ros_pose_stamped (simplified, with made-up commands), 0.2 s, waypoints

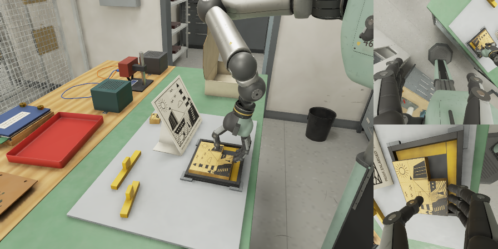R 334 -275 80, 17 -13 -98, -74 64 -22, 50, tips 0 -35 145, 23 33 147, 0 33 147, -23 33 147. L 312 128 522, 0 0 -100, 0 -100 0, 126, tips 0 76 145, 23 -74 147, 0 -74 147, -23 -74 147. Base. Camera 728 335 611, -32 -79 -52, -92 38 -1
right_pose: {position: {x: 0.3338, y: -0.2747, z: 0.0804}, orientation: {x: -0.413, y: 0.904, z: -0.098, w: 0.051}}
right_gripper: {position: 0.0503}
right_thumb: {thumb_x: 0.0000, thumb_y: -0.0349, thumb_z: 0.1452}
right_index: {index_x: 0.0230, index_y: 0.0333, index_z: 0.1467}
right_middle: {middle_x: 0.0000, middle_y: 0.0330, middle_z: 0.1467}
right_ring: {ring_x: -0.0230, ring_y: 0.0330, ring_z: 0.1471}
left_pose: {position: {x: 0.3122, y: 0.1276, z: 0.5225}, orientation: {x: 1.000, y: 0.001, z: -0.001, w: 0.001}}
left_gripper: {position: 0.1261}
left_thumb: {thumb_x: 0.0000, thumb_y: 0.0757, thumb_z: 0.1449}
left_index: {index_x: 0.0230, index_y: -0.0740, index_z: 0.1466}
left_middle: {middle_x: 0.0000, middle_y: -0.0740, middle_z: 0.1466}
left_ring: {ring_x: -0.0230, ring_y: -0.0740, ring_z: 0.1465}
base: {forward: 0.0000, left: 0.0000, turn_left: 0.000}

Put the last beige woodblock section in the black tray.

right_pose: {position: {x: 0.3440, y: -0.2973, z: 0.1029}, orientation: {x: -0.345, y: 0.936, z: -0.063, w: 0.041}}
right_gripper: {position: 0.0533}
right_thumb: {thumb_x: 0.0000, thumb_y: -0.0357, thumb_z: 0.1455}
right_index: {index_x: 0.0230, index_y: 0.0351, index_z: 0.1467}
right_middle: {middle_x: 0.0000, middle_y: 0.0338, middle_z: 0.1467}
right_ring: {ring_x: -0.0230, ring_y: 0.0340, ring_z: 0.1471}
left_pose: {position: {x: 0.3118, y: 0.1267, z: 0.5226}, orientation: {x: 1.000, y: 0.001, z: -0.001, w: 0.000}}
